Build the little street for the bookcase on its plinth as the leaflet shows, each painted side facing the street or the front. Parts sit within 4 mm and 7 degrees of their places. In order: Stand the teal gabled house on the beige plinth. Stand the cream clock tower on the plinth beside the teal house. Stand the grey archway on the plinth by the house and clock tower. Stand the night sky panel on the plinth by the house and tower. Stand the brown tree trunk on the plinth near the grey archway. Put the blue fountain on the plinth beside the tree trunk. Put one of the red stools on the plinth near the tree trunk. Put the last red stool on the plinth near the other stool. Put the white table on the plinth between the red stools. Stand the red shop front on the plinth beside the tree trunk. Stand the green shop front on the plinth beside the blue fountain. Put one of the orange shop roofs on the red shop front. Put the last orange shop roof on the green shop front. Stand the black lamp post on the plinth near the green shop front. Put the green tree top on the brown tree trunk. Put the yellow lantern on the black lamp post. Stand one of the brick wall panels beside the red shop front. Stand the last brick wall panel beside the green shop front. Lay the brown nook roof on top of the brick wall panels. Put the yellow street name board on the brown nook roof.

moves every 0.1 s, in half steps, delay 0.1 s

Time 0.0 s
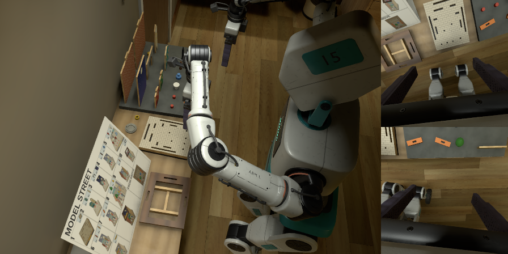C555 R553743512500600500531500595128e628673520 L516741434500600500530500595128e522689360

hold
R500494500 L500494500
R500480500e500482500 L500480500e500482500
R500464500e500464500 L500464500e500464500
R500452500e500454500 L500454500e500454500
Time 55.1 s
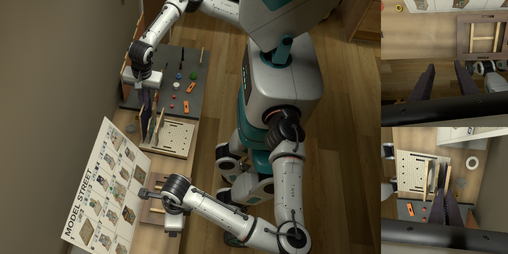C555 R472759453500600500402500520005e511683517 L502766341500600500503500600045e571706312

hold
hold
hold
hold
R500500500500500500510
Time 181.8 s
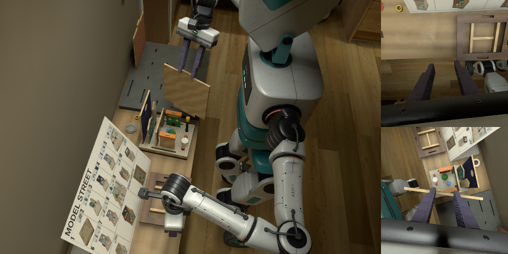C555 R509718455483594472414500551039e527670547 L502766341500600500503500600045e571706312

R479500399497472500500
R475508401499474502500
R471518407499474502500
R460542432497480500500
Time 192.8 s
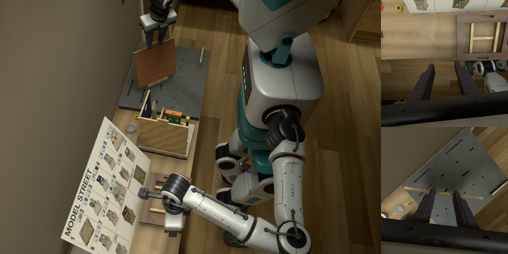C555 R479740516488597522586499551039e532681561 L502766341500600500503500600045e571706312

R531498433503536500500e468474442
R529498432503536500500e471476442
R529498432504534501500e480464436
R531496433506534502500e490450429
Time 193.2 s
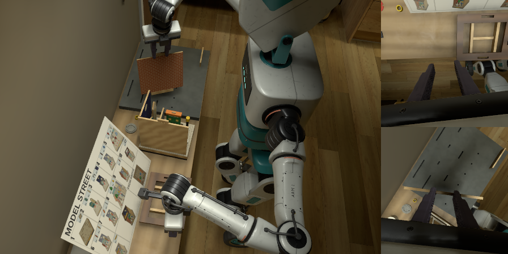C555 R485740501496596527597497525039e525676549 L502766341500600500503500600045e571706312

R532498432505536504500e493452424
R531500429505536504500e496454420
R533504423506534502500e499458413
R536508420506530502500e503462406
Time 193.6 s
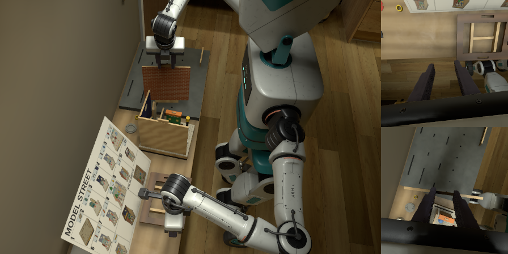C555 R492740486502595532600498498039e522666532 L502766341500600500503500600045e571706312

R529518425503522502500e501480420
R518524434499514502500e493498438
R508522451
R501516468498502499500
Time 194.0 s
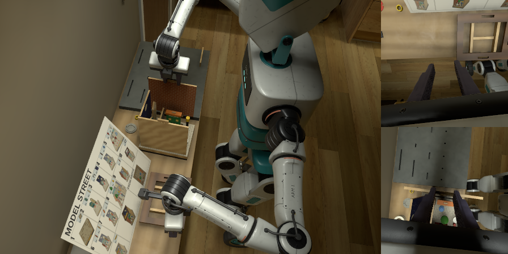C555 R498744470507594534598500480039e522661514 L502766341500600500503500600045e571706312

R497508483
R499502494
hold
hold
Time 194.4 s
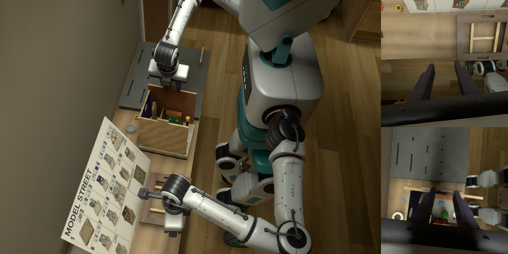C555 R498746465508594533598499479039e520663510 L502766341500600500503500600045e571706312

R500500500
R500504500502500501500
R500508500e504494491
R500508500e506494492
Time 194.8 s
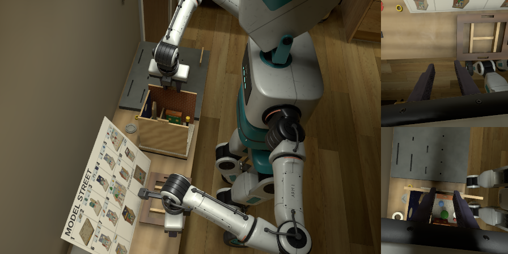C555 R498746466507594533598500479039e520663510 L502766341500600500503500600045e571706312

R500508500e502498497
R500508500e500500497
R500510500e500500497
R500510500e501502496
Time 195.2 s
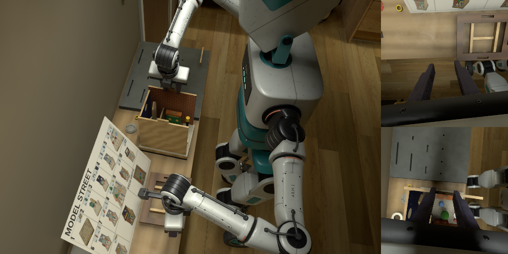C555 R498748465507594533598500479039e521662509 L502766341500600500503500600045e571706312

R500508500e501502496
R500508500e500500497
R500508500e500500497
R500510500e500500497
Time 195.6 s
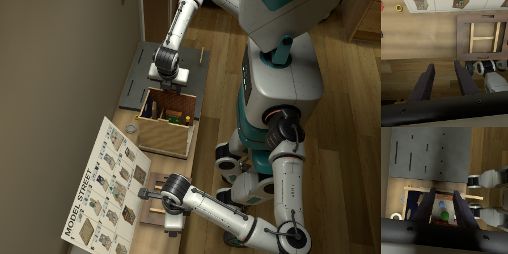C555 R498751465507594534598500479039e521663508 L502766341500600500503500600045e571706312

R500508500
R500504500
hold
hold
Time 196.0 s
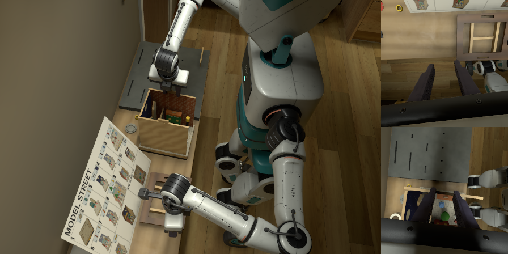C555 R497752465507594534598500480039e520663508 L502766341500600500503500600045e571706312

R500502500
R500502500500500500510
R502500501500500500509
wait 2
R500500500
hold
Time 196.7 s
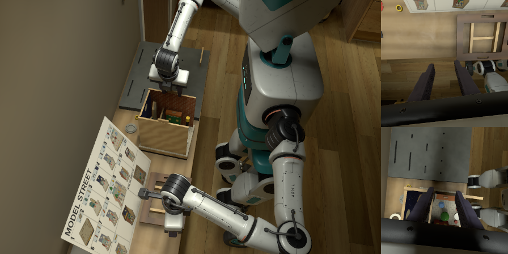C555 R498752466507594534598500480048e521663508 L502766341500600500503500600045e571706312

hold
hold
hold
hold
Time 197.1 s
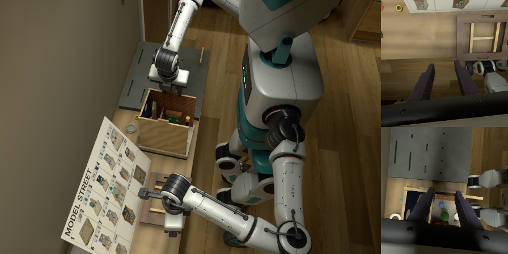C555 R498752465507594534598500480048e521663508 L502766341500600500503500600045e571706312

hold
R500482500 L500518503
R500460503500498500500 L500540507500502500500
R505442514498488496500 L499566512
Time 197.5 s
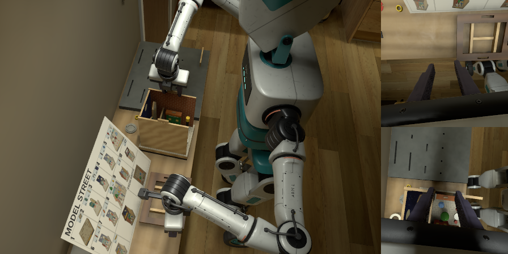C555 R498751466507594534598500480048e521662508 L502767342500600500503500600045e571706312

R508440526496476492497 L498586516500504500500
R511468535494470491500 L499596519500504500500
R512500541494466488500 L498594526502504501500
R512516541494466488500e502506548 L496578546500504503500
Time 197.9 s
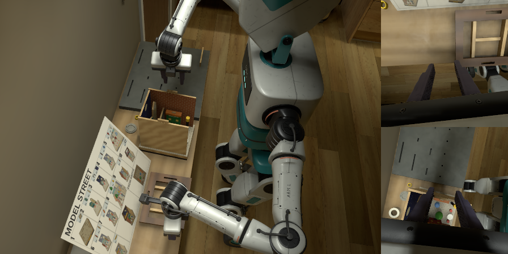C555 R499740470506595532600495495048e524658516 L502785345501600500505500600045e569708312

R512520538495466489500 L494556570499506502500
R514522539495466489500 L494524587500506500500
R514522539495466489497 L493496596502504501500e438498517
R514520539495466489500 L492480600502504501500e434494524
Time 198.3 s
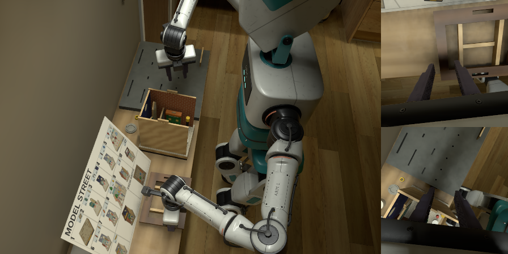C555 R502744479506596529597488522045e525661527 L501797359500600500509500600045e558710315

R514520539494466491500 L493476599500504500500e427492529
R512520541494466491500 L493476599500504500500
R512520541495464489500 L493476596500504500500
R514520539494464491500 L495482593
